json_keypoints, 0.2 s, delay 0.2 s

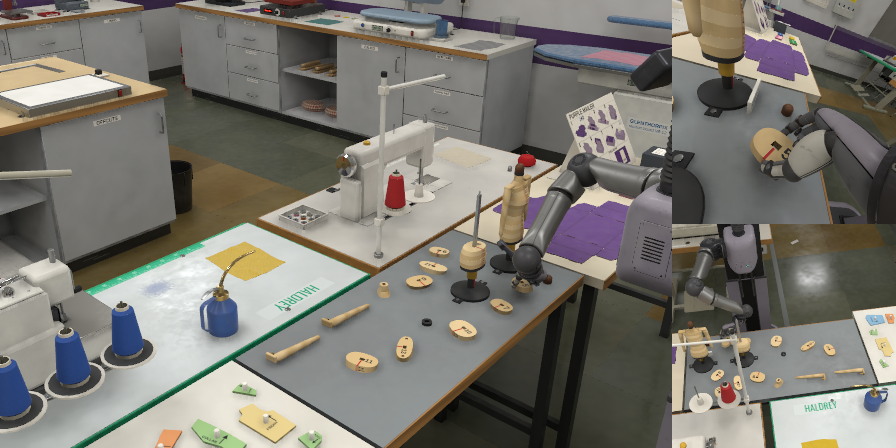R 419 -140 801, 48 -18 -86, -36 -93 0, 28, tips 13 11 104, 12 66 105, 5 37 55, -8 34 49. Base. Camera -324 1479 1795, 60 -67 -43, -75 -66 0
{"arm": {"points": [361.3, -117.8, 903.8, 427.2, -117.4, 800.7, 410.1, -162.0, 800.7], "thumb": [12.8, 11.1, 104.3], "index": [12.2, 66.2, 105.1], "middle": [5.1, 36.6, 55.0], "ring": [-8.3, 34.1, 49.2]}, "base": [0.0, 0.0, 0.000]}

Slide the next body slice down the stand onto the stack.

{"arm": {"points": [385.4, -128.4, 971.6, 438.5, -113.3, 863.7, 437.6, -146.3, 863.7], "thumb": [14.0, 33.3, 99.6], "index": [14.8, 44.5, 100.3], "middle": [5.1, 37.1, 53.9], "ring": [-8.3, 34.6, 48.2]}}
